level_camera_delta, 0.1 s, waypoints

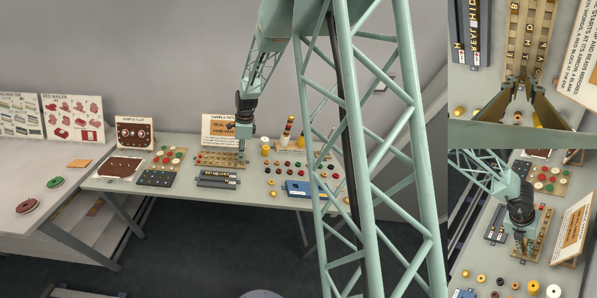R 97 613 658, 0 100 0, 11 0 99, 16. Camera 660, 0 65 76, 100 0 0

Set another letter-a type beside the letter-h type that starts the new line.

R499486498500500500498
